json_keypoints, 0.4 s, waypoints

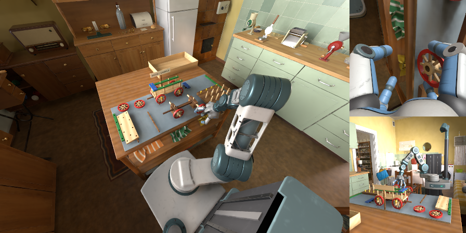R 270 -408 824, 44 -8 -89, 49 -81 32, 109, tips 0 -58 158, 70 0 158, 0 70 158, -53 0 158. Base. Camera -2 114 1495, 47 -40 -79, -65 -76 0
{"arm": {"points": [217.0, -398.4, 931.1, 238.4, -356.0, 803.5, 301.7, -460.4, 844.4], "thumb": [0.0, -57.6, 157.5], "index": [70.3, 0.0, 157.7], "middle": [0.0, 70.3, 157.7], "ring": [-52.7, 0.0, 158.0]}, "base": [0.0, 0.0, 0.000]}

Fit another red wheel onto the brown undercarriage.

{"arm": {"points": [218.9, -398.0, 930.3, 245.7, -362.1, 805.2, 301.4, -454.3, 842.6], "thumb": [0.0, -58.0, 157.7], "index": [53.2, 0.0, 158.0], "middle": [0.0, 52.7, 158.0], "ring": [-52.4, 0.0, 157.9]}}
